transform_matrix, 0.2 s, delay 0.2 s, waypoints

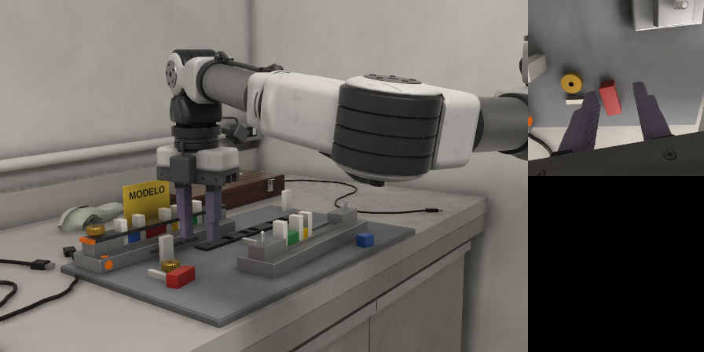R 636 304 85, 1 0 -100, -95 -30 -1, 35. Camera -52 834 317, 71 -68 -18, -69 -72 -2
matrix: 0.302 -0.953 0.008 0.636 -0.953 -0.302 0.000 0.304 0.003 -0.008 -1.000 0.085; gripper: 0.035

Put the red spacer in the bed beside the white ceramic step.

matrix: 0.319 -0.948 0.008 0.640 -0.948 -0.319 0.000 0.336 0.003 -0.008 -1.000 0.060
